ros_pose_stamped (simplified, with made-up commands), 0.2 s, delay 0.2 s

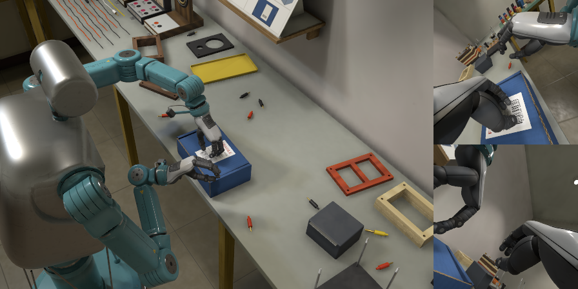R 482 -203 922, 75 -50 -42, 35 -24 91, 15, tips 15 32 124, 21 62 126, 4 62 125. L 531 -68 880, -5 7 -100, -34 94 9, 23, tips 15 -28 124, 21 -66 125, 4 -66 126. Base. Camera 64 -1005 1969, 33 62 -71, 88 -48 -1
right_pose: {position: {x: 0.4818, y: -0.2032, z: 0.9216}, orientation: {x: 0.745, y: 0.395, z: 0.255, w: 0.473}}
right_gripper: {position: 0.0149}
right_thumb: {thumb_x: 0.0147, thumb_y: 0.0319, thumb_z: 0.1241}
right_index: {index_x: 0.0211, index_y: 0.0618, index_z: 0.1257}
right_middle: {middle_x: 0.0038, middle_y: 0.0618, middle_z: 0.1254}
left_pose: {position: {x: 0.5312, y: -0.0681, z: 0.8803}, orientation: {x: 0.171, y: -0.984, z: -0.040, w: 0.020}}
left_gripper: {position: 0.0233}
left_thumb: {thumb_x: 0.0149, thumb_y: -0.0276, thumb_z: 0.1243}
left_index: {index_x: 0.0207, index_y: -0.0659, index_z: 0.1249}
left_middle: {middle_x: 0.0039, middle_y: -0.0660, middle_z: 0.1255}
base: {forward: 0.0000, left: 0.0000, turn_left: 0.000}

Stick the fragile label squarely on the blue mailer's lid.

right_pose: {position: {x: 0.4883, y: -0.2297, z: 0.9270}, orientation: {x: 0.769, y: 0.357, z: 0.224, w: 0.480}}
right_thumb: {thumb_x: 0.0141, thumb_y: 0.0322, thumb_z: 0.1245}
right_index: {index_x: 0.0211, index_y: 0.0617, index_z: 0.1257}
right_middle: {middle_x: 0.0038, middle_y: 0.0617, middle_z: 0.1254}
left_pose: {position: {x: 0.5071, y: -0.0687, z: 0.8680}, orientation: {x: 0.171, y: -0.984, z: -0.041, w: 0.020}}
left_thumb: {thumb_x: 0.0148, thumb_y: -0.0281, thumb_z: 0.1244}
left_index: {index_x: 0.0208, index_y: -0.0659, index_z: 0.1249}
left_middle: {middle_x: 0.0047, middle_y: -0.0662, middle_z: 0.1256}
base: {forward: 0.0000, left: -0.0002, turn_left: 0.000}
